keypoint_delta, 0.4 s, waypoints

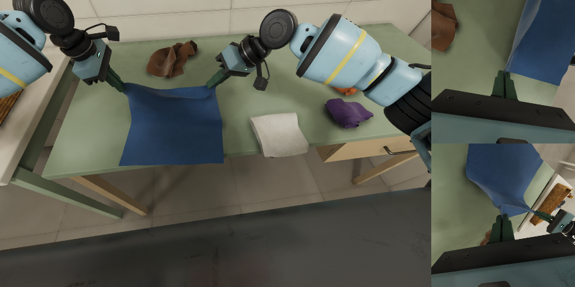R -10 339 413, -69 72 6, -60 -52 -61, 2. L -283 357 423, 22 96 14, 7 13 -99, 2. Base. Head -8 58. Camera 1281, 0 85 53, 100 0 0

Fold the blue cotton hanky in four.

R504507458492488518500497519 L503501464497499520499497511 B500500500 E500500
